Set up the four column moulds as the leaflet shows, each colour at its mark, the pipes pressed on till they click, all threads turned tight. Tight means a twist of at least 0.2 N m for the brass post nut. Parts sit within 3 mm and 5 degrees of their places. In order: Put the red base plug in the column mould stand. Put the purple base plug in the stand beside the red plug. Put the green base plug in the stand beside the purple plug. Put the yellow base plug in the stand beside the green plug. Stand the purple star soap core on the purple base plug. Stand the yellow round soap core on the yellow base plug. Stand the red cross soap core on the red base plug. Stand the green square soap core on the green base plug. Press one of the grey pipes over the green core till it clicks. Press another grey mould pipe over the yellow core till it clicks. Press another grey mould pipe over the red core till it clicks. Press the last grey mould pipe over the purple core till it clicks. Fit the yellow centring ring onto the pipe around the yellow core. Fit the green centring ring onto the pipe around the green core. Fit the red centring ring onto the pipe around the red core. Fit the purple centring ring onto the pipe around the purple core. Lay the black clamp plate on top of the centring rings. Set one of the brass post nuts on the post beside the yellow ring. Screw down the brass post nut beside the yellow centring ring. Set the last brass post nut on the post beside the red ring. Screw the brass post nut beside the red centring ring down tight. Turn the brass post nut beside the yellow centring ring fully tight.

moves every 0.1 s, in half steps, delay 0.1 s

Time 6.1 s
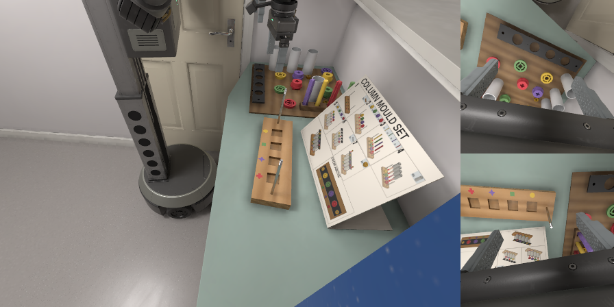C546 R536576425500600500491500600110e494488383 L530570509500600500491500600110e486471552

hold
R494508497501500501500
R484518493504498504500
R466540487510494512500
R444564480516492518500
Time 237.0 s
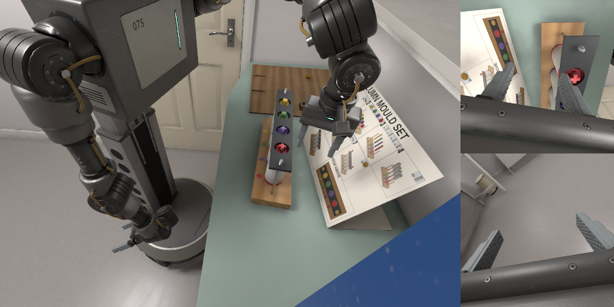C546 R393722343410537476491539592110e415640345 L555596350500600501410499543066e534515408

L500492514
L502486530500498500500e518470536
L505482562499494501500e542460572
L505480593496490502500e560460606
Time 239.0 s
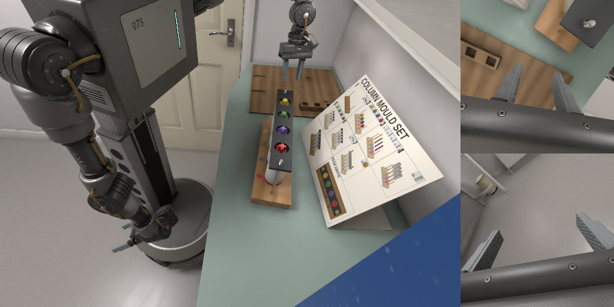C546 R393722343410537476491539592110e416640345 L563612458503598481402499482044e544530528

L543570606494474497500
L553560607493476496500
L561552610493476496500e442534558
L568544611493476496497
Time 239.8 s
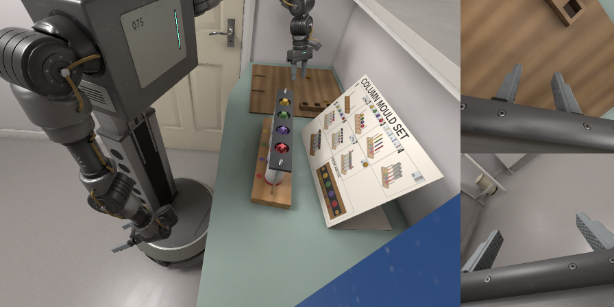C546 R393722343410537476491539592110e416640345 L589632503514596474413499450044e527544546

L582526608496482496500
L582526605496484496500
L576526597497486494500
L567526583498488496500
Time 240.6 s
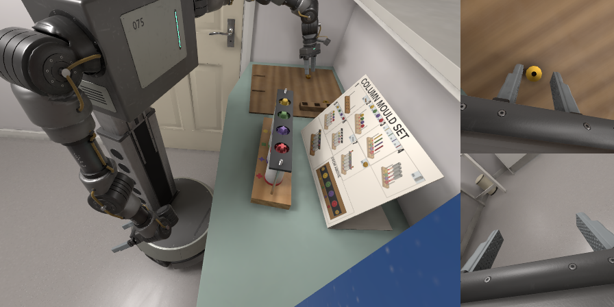C546 R393722343410537476491539592110e416640345 L612642534521594473422500437041e540550535

hold
hold
L500500500
L501508499
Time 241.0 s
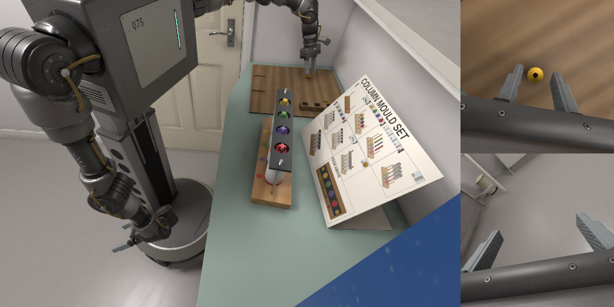C546 R393722343410537476491539592110e416640345 L612642533522594473422500437041e540550535

L500520497503500500500
L500528497
L501530499
L499526499
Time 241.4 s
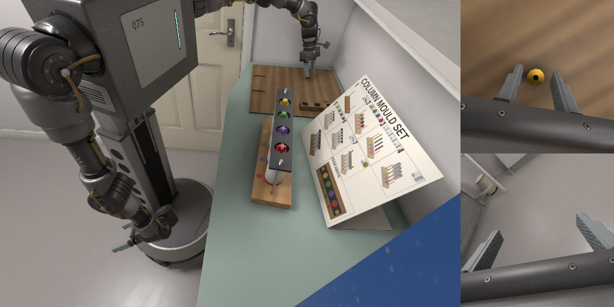C546 R393722343410537476491539592110e416640345 L612647533521594474422500437041e541553534

L500514500
L500504500
hold
hold
L500500500500500500479
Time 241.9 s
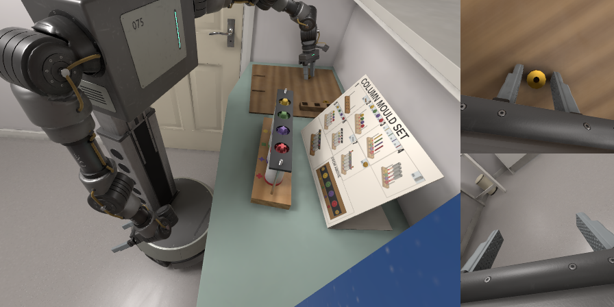C546 R393722343410537476491539592110e416640345 L612649533522594474422500437041e541554533

hold
hold
hold
L500500500500500500494
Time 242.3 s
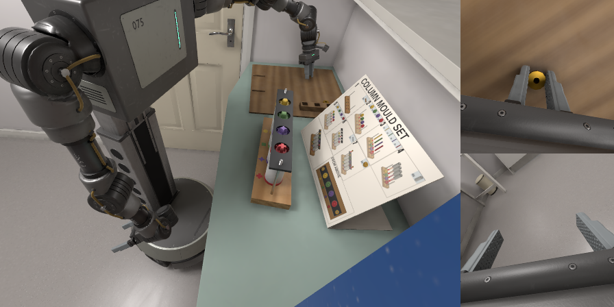C546 R393722343410537476491539592110e416640345 L612649533522594474422500437024e541554533

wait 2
L499488499
L494474492500502500500
L482462472500506500500
L467454447500510500500
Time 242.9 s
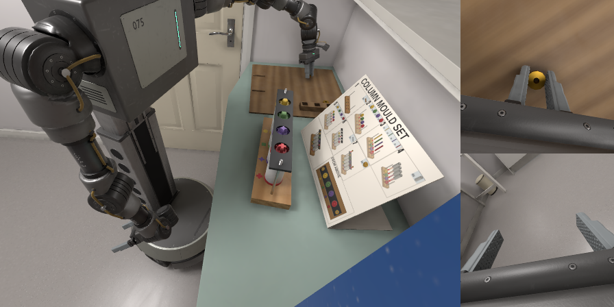C546 R393722343410537476491539592110e416640345 L611646532521594474422500438024e539551536

L451446418500516500500
L439442398499522501500
L433444390499526501500
L430446387499530501500
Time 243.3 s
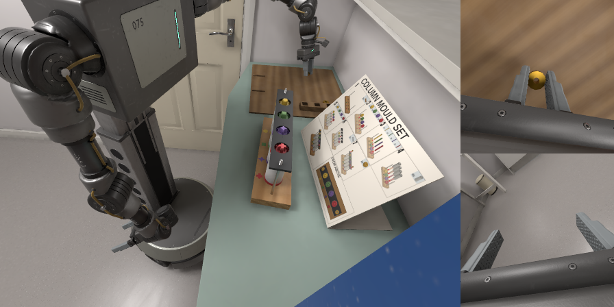C546 R393722343410537476491539592110e416640345 L601635515518594472415501448024e530545544

L427450387499532501500
L425452390499534501500
L422452390499534501500e499482499
L418454392499536501500
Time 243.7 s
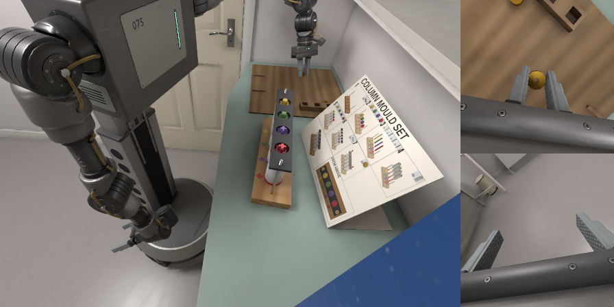C546 R393722343410537476491539592110e416640345 L584624490511594468404501471024e528543546

L415456392499536501500
L413456394500536503500
L421454392500534503500
L427452387499532501500e547460453
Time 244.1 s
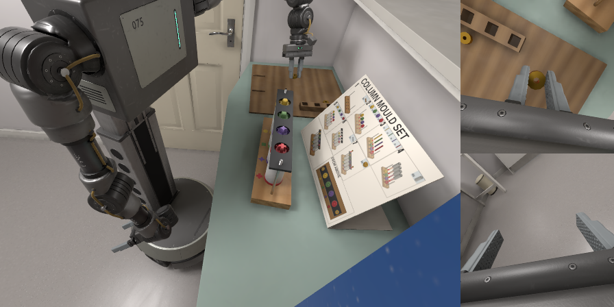C546 R393722343410537476491539592110e416640345 L567615469503594466400501495024e532539542

L440448383499530501500e559454435
L450444381500528503500e566446419
L460446385500524503500
L472456399499518501500
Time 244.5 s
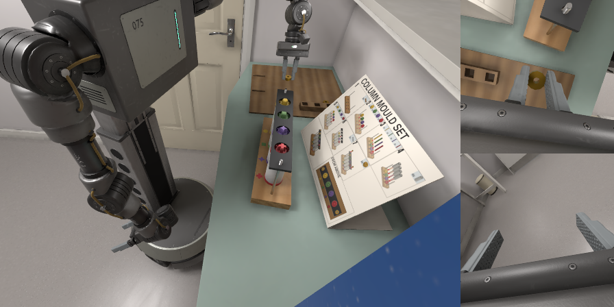C546 R393722343410537476491539592110e416640345 L557605448496594467401501513024e544529527

L479476426499512501500
L487494455
L494502480500502500500
hold
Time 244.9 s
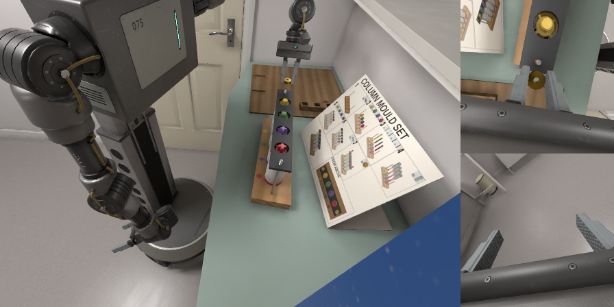C546 R393722343410537476491539592110e416640345 L554601435493594467402500520024e550526517

hold
hold
L500500497
hold
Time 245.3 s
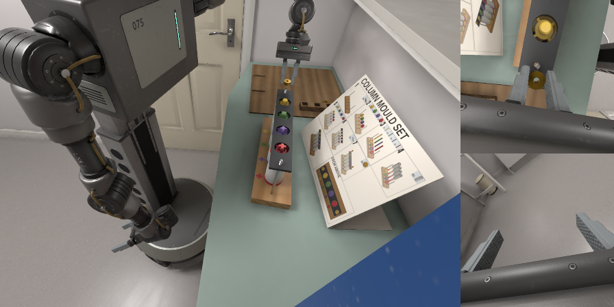C546 R393722343410537476491539592110e416640345 L554601434494594467402500520024e550525517

L500500494
L498500490
L497502489
L497502489
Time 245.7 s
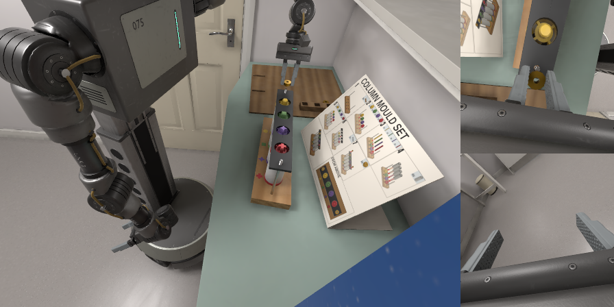C546 R393722343410537476491539592110e416640345 L553601432494594467402500520024e551525515

L497502489
L497502489
L498502490
L498504493497500500500
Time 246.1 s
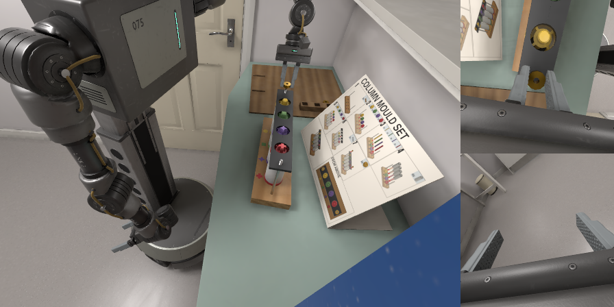C546 R393722343410537476491539592110e416640345 L553602430494594467402500520024e552525513

L498508496
L500510500500500500500
L500512500
L501512499
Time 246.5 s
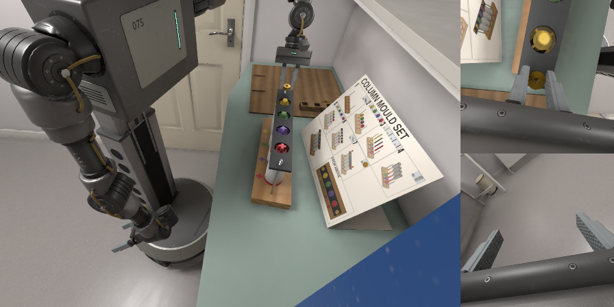C546 R393722343410537476491539592110e416640345 L553604430493594466402500520024e553527513

L499510499
L500506500
L500506500
L500500500
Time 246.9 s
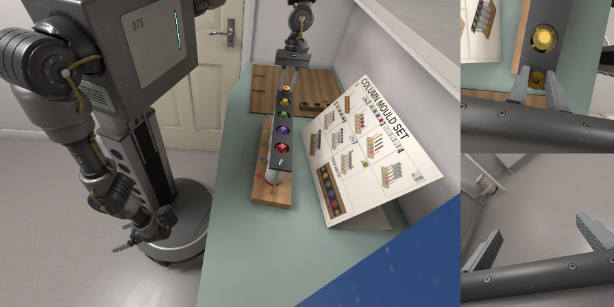C546 R393722343410537476491539592110e416640345 L553605430493594467402500520024e553527513

hold
hold
hold
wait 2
L501500499500500500510
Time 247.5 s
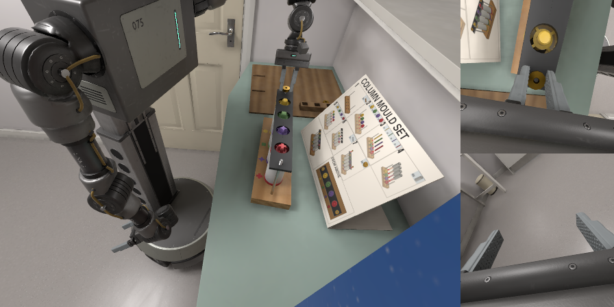C546 R393722343410537476491539592110e416640345 L553605430493594467402500520024e553527513

hold
hold
hold
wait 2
L500484500
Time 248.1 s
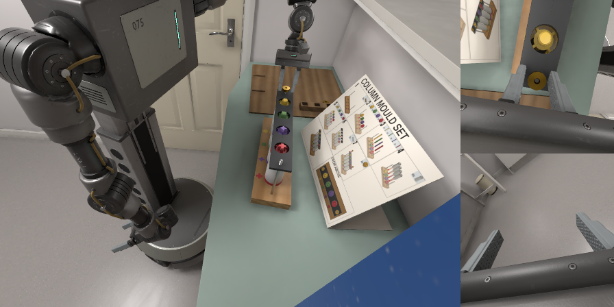C546 R393722343410537476491539592110e416640345 L553605430493594467402500520034e553527513

L500468500501500499500
L500460503511500497500
L499462507524500495500
L499478507539500493500e517430409
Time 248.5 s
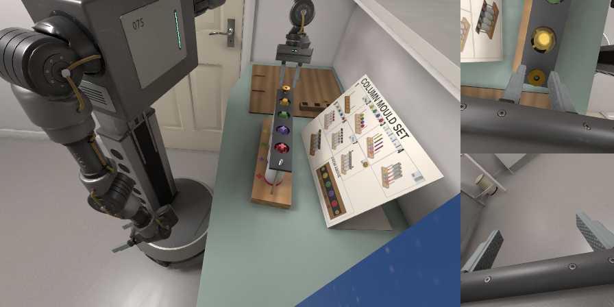C546 R393722343410537476491539592110e416640345 L553599430495596471402501520034e553521509

L500496506548500490500e516420381
L502518504538500492500
L500534503523500497500
L500542506
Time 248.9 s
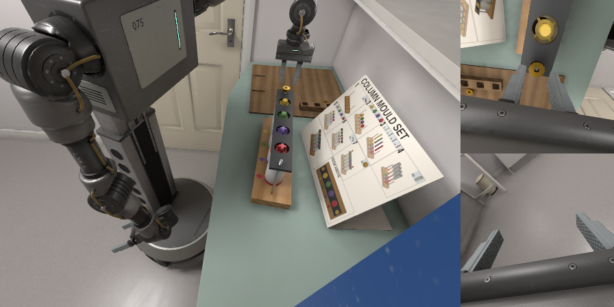C546 R393722342410537476491538592110e415640345 L553600431500600498402501520034e557512490

L502538507
L500524503
hold
hold
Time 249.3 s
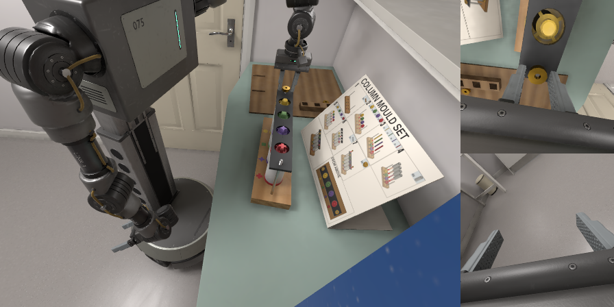C546 R393722343410537476491539592110e415640345 L553606432500600499402500520034e558515489

hold
hold
hold
hold
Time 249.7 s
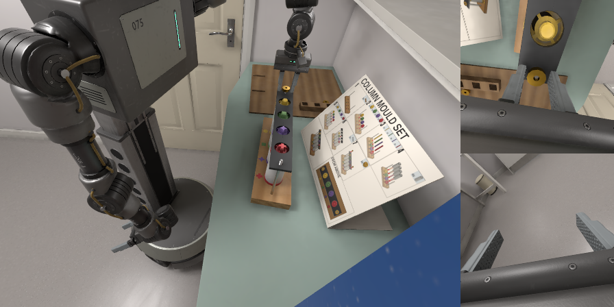C546 R393722343410537476491539592110e415640345 L553606432500600499402500520034e558515489

L500500500
hold
hold
L501500501500452500500e499494499
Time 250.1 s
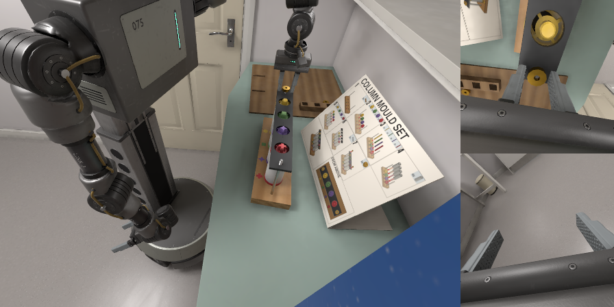C546 R393722343410537476491539592110e416640345 L553606432500600499402500520034e558515489

L500500500500402500500
L500500500500378500500
L500500500500378500500
L500500500500378500500e500500500
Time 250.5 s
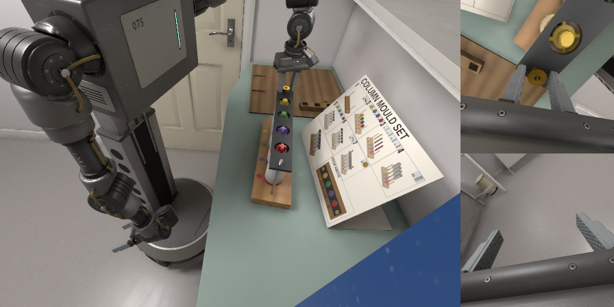C546 R393722343410537476491539592110e416640345 L553606432500600500410500457034e558516489

L500500500500376500500
L500498500500376500500
L499498499500376500500e496484496
L500500500500378500500e494478495
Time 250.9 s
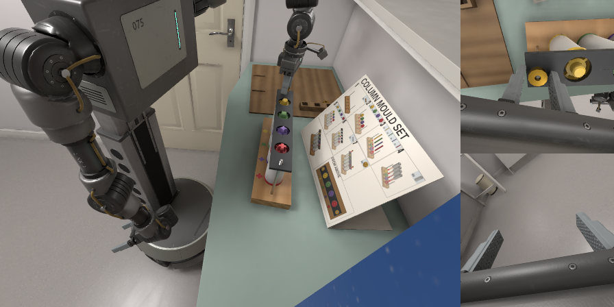C546 R393722343410537476491539592110e415640345 L553606432500600500475500403034e558515489

L500500500500378500500
L500500500500376500500e501502501
L500500500499376501500
L500500500499376501500e499498499
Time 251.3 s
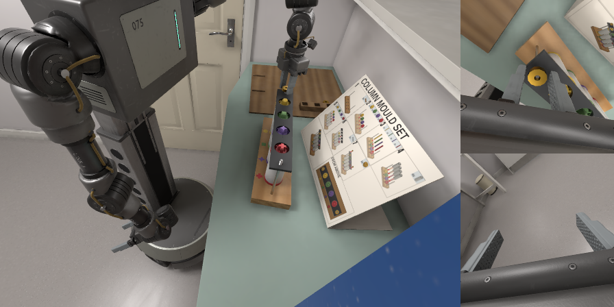C546 R393722343410537476491539592110e416640345 L553606432500600500558500418034e558514489

L499500501500376500500
L499500499500376500500
L499500499500376500500
L500500500500376500500e501504501
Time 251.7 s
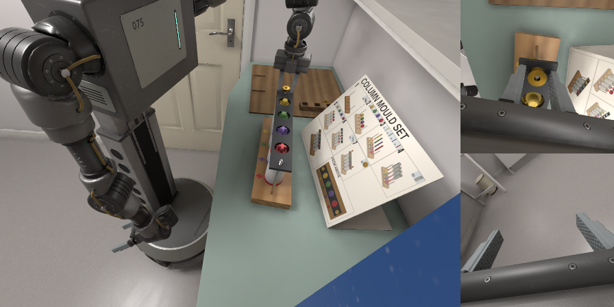C546 R393722343410537476491539592110e416640345 L553606432500600500600500492034e558515489

L501500501500386500488
L500500500499424501500
hold
L500500500500494500500
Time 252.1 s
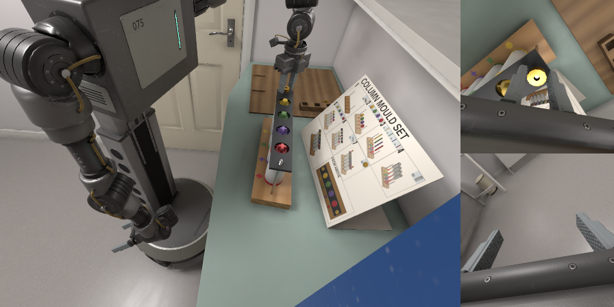C546 R393722343410537476491539592110e415640345 L553606432500600500584500555024e558516489

L500500500500508500496
L500500500500548500500
L500500500500592500500e499492499
L500500500500616500500
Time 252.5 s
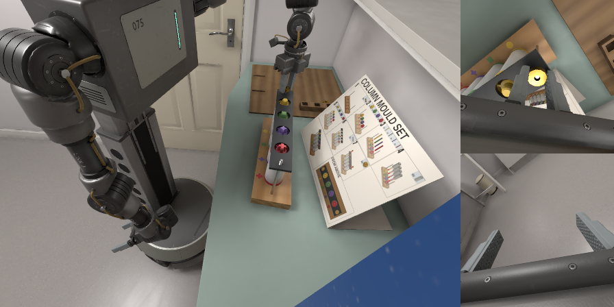C546 R393722343410537476491539592110e416640345 L553606432500600499597500526024e558515489

L500500500501620499500
L500500500501622499500e499496499
L500500500500622500500
L500500500500620500500e499494499
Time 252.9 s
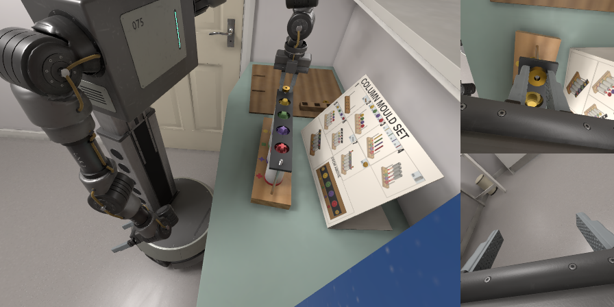C546 R393722343410537476491539592110e415640345 L553606432500600500589500453024e558515489

L500500500500620500500
L500500500500622500500
L500500500500622500500e499494499
L500500500499622499500
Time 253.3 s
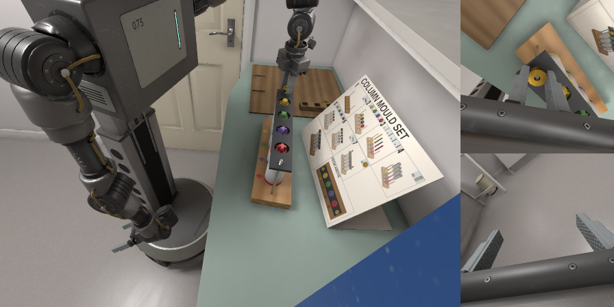C546 R393722343410537476491539592110e416640345 L553606432500600500523500403024e558514488

L500500500500622497500
L500500500501622499500e500496500
L499500501500622500500
L499500501500622500500e497492497
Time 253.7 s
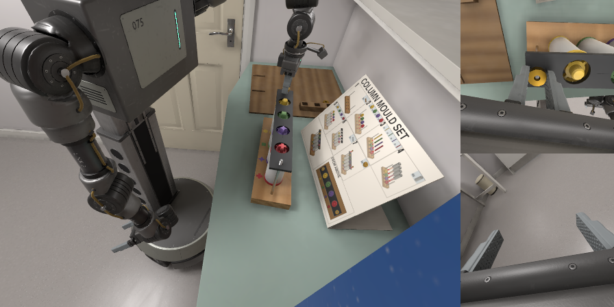C546 R393722343410537476491539592110e416640345 L553606432500600500442500419024e557513488

L499500501500622500500
L499500501500620500500
L500502500500620500500e499496499
L500502500500622500500
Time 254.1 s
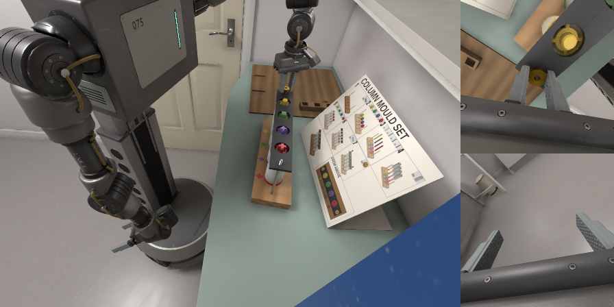C546 R393722343410537476491539592110e416640345 L553606432500600500400500491024e557512488

L500502500501622499500
L500502500500622500500e499496499
L500502500500614500510
L500502500500574500509
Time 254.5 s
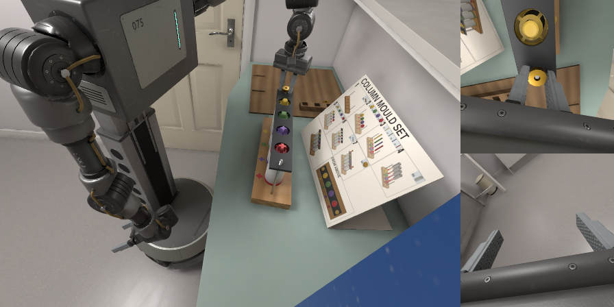C546 R393722343410537476491539592110e415640345 L553606432500600500428500569024e557511487

L500502500500530500500
hold
L500498500499492499500
L499498501500452500500
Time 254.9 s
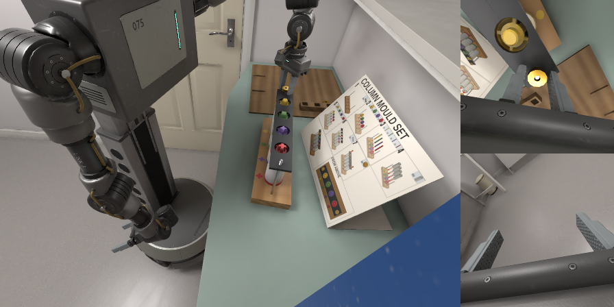C546 R393722343410537476491539592110e415640345 L553607432500600500444500583033e557511487

L499498501500408500500e500500500
L500500500500384500500
L501500499500380500500
L500500500500380500500e501502501
